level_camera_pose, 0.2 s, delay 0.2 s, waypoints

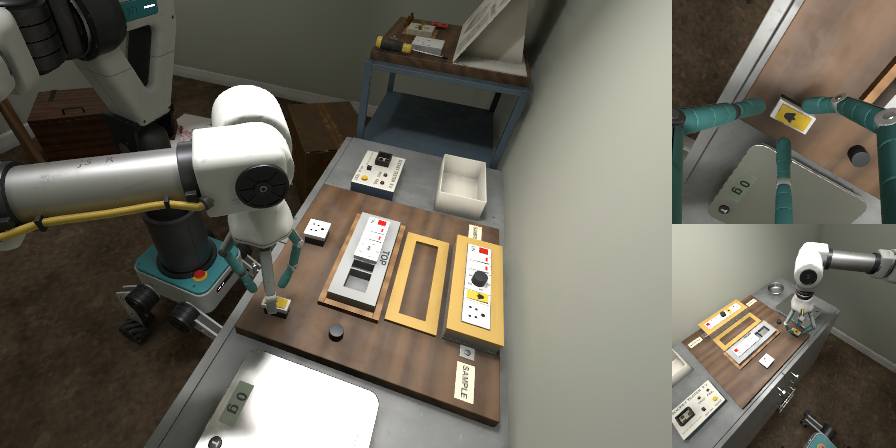R -80 481 341, 0 100 0, 97 0 -26, 40, tips 0 -27 199, 23 13 200, -23 13 200. Camera 560, 4 69 73, 100 -6 0
R480620335500600500597500474040t500500500i500500500m500500500

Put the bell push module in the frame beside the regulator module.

R480626335500600500596500474040
